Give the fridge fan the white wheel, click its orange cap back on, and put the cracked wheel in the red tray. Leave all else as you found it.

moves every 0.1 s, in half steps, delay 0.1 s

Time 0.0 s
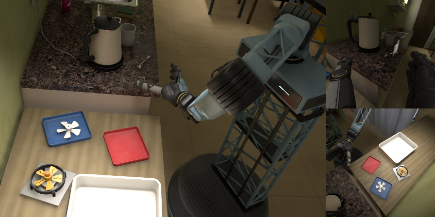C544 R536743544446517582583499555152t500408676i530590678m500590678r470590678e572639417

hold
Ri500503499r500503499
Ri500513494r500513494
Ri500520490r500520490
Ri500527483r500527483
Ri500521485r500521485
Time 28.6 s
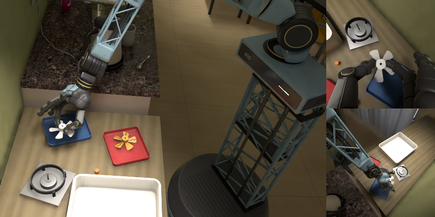C544 R446763476463583458422497562021t500477676i530597676m500521677r470597676e527608533

R496500460500510500500t500514495m500479492e497504484
R500498458500508500500t500511496i500498501m500483494r500498501e497492446
R499498456500508500500e498486421
R496496444501512502500t500512496i500499500m500481493r500499500e501484404
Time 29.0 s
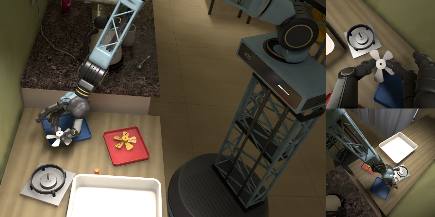C544 R446763467461583460426497568022t500477675i530595676m500522678r470595676e526609529

R492496433501514502500e504488387
R493498415500518500500t500515495i500501499m500477491r500501499e508492372
R491496398500518500500t500517493m500473488e514496365
R492498395501518502500t500520492i500501500m500470486r500501500e518504370
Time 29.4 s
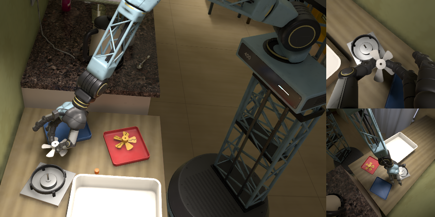C544 R445763452457583465434498575021t500477675i530594676m500521678r470594676e527606509

R493502401501516502500t500522491m500466484e521510377
R494510412501514502500t500524489m500463481e522518388
R495518438e514524418
R497524470500504500500e506526453
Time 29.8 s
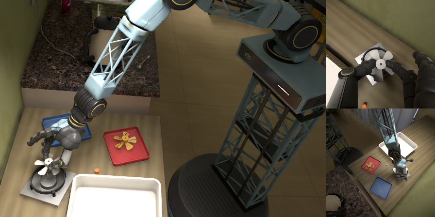C544 R443764433453583469442497581021t500477675i530595676m500521677r470595676e530608486

R498516492500502500500t500524490e501516479
Rt500518493i500498501m500471487r500498501e501506493
Rt500513496i500495502m500479492r500495502
Rt500510497i500497501m500483494r500497501
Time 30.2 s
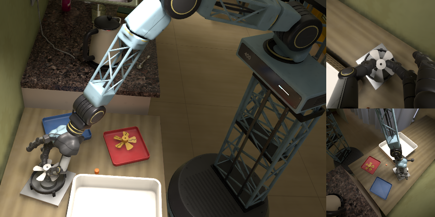C544 R443767431453583470442497582021t500477675i530594677m500521677r470594677e531612480

Ri500499500r500499500
R499504498i500502499r500502499
R498506496
R498506496
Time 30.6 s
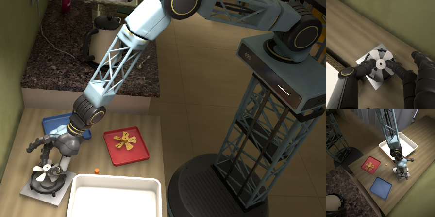C544 R443768431453583470442497582022t500477676i530592677m500521678r470592677e531612480

R499506498
R500506500
R500506500
R500508500
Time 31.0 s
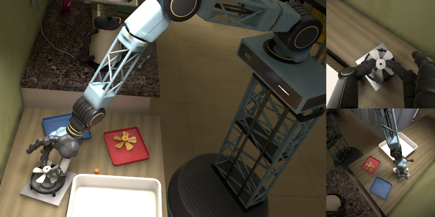C544 R443769430453583470442497582022t500477676i530593677m500521678r470593677e531614479

R500510500
R500512500
R500514500
R503524501t500514495i500502500m500479492r500502499
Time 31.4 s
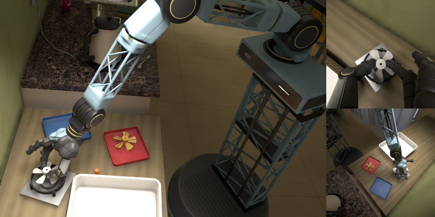C544 R442770430453583470442497582022t500477676i530593677m500521678r470593677e530615479

R503536501t500516494m500475490
R503542501t500519493m500472488
R503540501t500521491m500468485
R503540501t500523490m500465483
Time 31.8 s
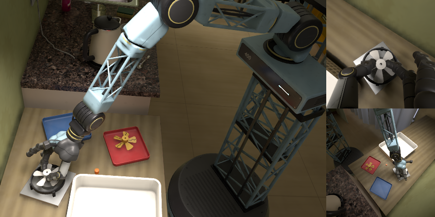C544 R442775430452583470442497582021t500477675i530595677m500521677r470595676e530619478

R501540502t500524490i500500499m500463482
R501536502
R503530501
R503526501
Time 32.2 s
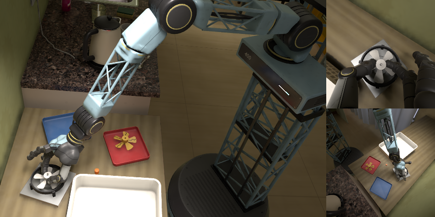C544 R442779430452582469442497582020t500478675i530595676m500521677r470595676e529623478

hold
hold
R501512502t500517493m500473489
R501500502t500505499m500492498
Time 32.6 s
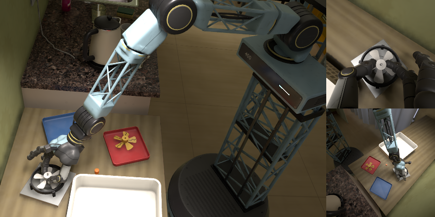C544 R442779430452582469442497582020t500478675i530595676m500521677r470595676e529623477

R501498502t500499500m500499500
Rm500501500
hold
Rt500500499
Rt500498500m500502500
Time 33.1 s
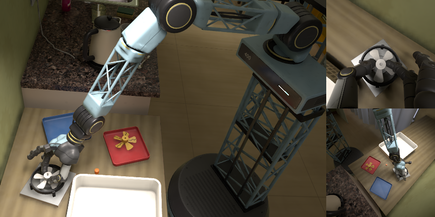C544 R442779430453583470442497582025t500475675i530595676m500523678r470595676e529622478

Rt500495500i500511495m500505500r500511495
Rt500494500i500520489m500506500r500520489
Rt500494500i500520488m500506500r500520488
Rt500495501i500516489m500505501r500516489
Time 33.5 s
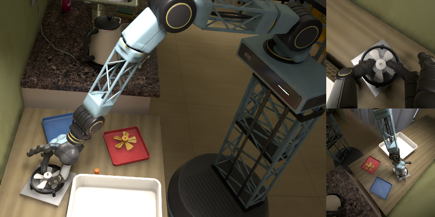C544 R442779430453583470443497582034t500471675i530609669m500527677r470609669e529622478

Ri500511491r500511491
Rt500501500i500507494m500498500r500508494
Rt500505499i500499501m500493498r500499501
Ri500492506r500492506
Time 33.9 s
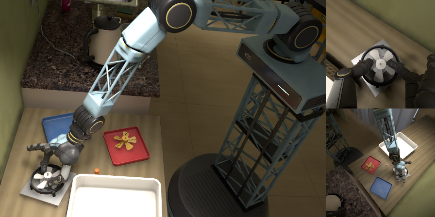C544 R442779430453583470442497582038t500468676i530623659m500529678r470623658e529622478

Ri500492506m500495499r500492506
R500496500t500504499i500492506m500497500r500492506
R500470500t500506499i500492505m500493499r500492505
R503440501t500508498i500492505m500489497r500492505
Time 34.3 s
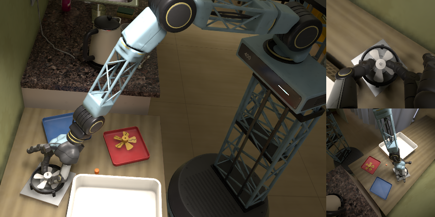C544 R443778430453583470443497582027t500473675i530613666m500523677r470613666e529622478

R508424503499498503500t500508498i500492505m500488496r500492505
R522434509499494503500t500497502i500513490m500506503r500513491
R549460523499492503500i500515489
R575480537499490503500r500515489e517446503
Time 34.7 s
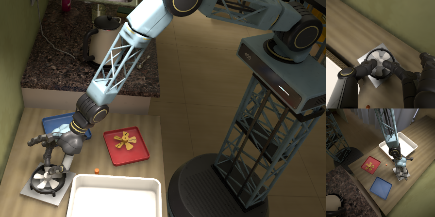C544 R446764432452582468440496580018t500477675i530613665m500518676r470614666e532610480

R580494537499490503500i500506495m500504501r500507494e516458497
R546500522t500499500i500504497
hold
R497502499i500502499
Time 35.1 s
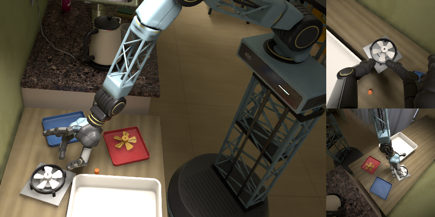C544 R458763438452581465437496577027t500474676i530624657m500524678r470624658e535601480

hold
R502498499
R518506509500498500500
R546512522499496503500
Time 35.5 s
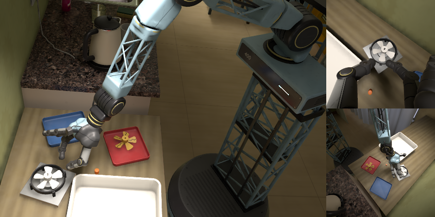C544 R458763438453581465436496577028t500474676i530625657m500524678r470624657e535601480

R572518535498492505500
R587522538496488506500e503500492
R583528540498486505500
R571530533497488504500
